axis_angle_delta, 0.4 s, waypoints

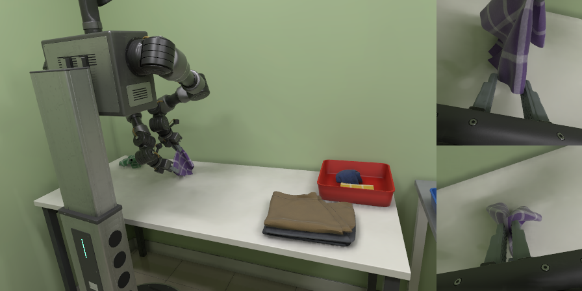R 471 20 156, 59 0 -81, 0 -100 0, 10. L 405 17 62, 76 -11 -64, -10 -99 5, 36. Base. Camera -743 -928 636, 83 48 -30, 48 -87 -8

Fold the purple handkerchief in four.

right position: 1.8 0.0 -0.1; rotation: 0.21 -0.98 0.00 1.1; gripper: 0.5
left position: 1.6 -0.1 0.0
base: 0.0 0.0 0.0
